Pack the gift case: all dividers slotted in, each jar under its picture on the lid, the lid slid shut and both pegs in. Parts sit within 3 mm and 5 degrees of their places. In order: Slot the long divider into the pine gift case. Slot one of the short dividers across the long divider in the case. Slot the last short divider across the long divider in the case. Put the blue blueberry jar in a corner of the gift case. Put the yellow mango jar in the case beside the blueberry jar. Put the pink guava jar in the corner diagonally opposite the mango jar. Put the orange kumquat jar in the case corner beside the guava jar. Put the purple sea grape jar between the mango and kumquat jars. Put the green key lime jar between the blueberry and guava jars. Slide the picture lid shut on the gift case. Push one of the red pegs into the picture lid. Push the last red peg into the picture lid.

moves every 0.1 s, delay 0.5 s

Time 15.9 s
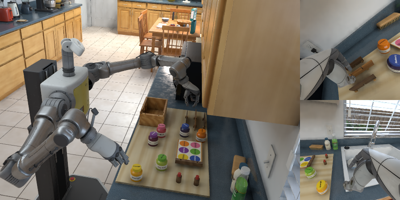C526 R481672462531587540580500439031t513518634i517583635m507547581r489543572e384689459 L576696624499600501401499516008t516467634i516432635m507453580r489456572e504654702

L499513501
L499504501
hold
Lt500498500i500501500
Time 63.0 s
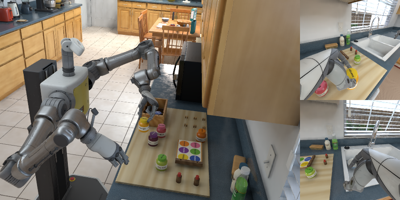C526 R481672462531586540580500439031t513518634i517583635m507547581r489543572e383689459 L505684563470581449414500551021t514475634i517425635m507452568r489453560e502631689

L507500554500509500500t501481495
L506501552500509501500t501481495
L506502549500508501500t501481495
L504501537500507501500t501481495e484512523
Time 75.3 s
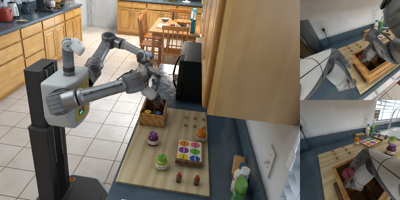C526 R529706647550581531553500415023t514523634i517576635m507548568r489547560e487640573 L515693677487591461405500532024t514477634i516421636m507453580r489457572e431639759

hold
Rm500500502r500499502
R498496499
R493485496
R489472491t500499500i500502500
R495464485500498500500t500496500i500505500m500499503r500499502
R506463478500496500500i499505500m500499506r500499505
R519477467500494500500m500500506r500498507
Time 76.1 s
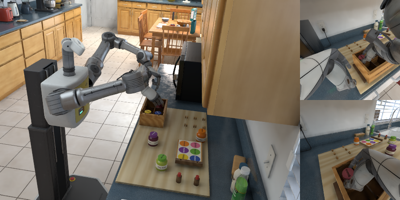C526 R529706647550581531553500415025t514521634i517577635m507548569r489546561e487640573 L515693677487591461405500532024t514477634i516421636m507453580r489457572e431639759

R527493458500492500500m500500506
R530502453501491500500i500501500m500500504r500499504
R530502452501490500500m500500503
R529502452500490500500
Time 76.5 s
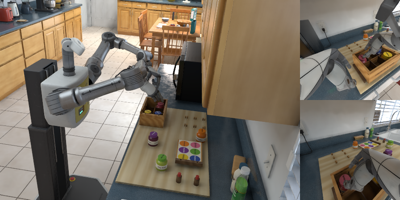C526 R527695642549581532554500416029t513519634i517581635m507547572r489545563e485633568 L514693677487591461405500532024t514477634i516421636m507453580r489457572e431639759

R529501453500491500500
R529501453500491500500
R530502452500490499500
R530502452500490499500
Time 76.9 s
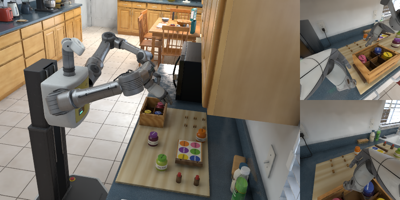C526 R539692626545581538564500423031t513518634i516583635m507547579r489543570e485631548 L515694677487591461405500532024t514477634i516421636m507453580r489457572e431639759

R529502452500491500500
R529501453501491500500
R529501454501491499500
R530501453501491499500
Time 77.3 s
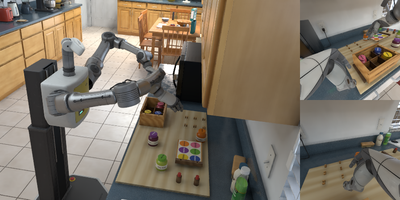C526 R552693607539581543574500433032t513517634i516583635m507547580r489543571e482635526 L515693677487591461405500532024t514477634i516421636m507453580r489457572e431639759

R529502454500491500500
R525502461500492500500
R518501471501494499500
R511500481501496499500
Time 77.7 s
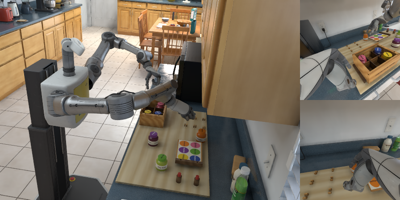C526 R566694587532581549583500444032t513517634i516583635m507547580r489543571e477641510 L515693677487591461405500532024t514477634i516421636m507453580r489457572e430639759

R506499489
hold
hold
hold
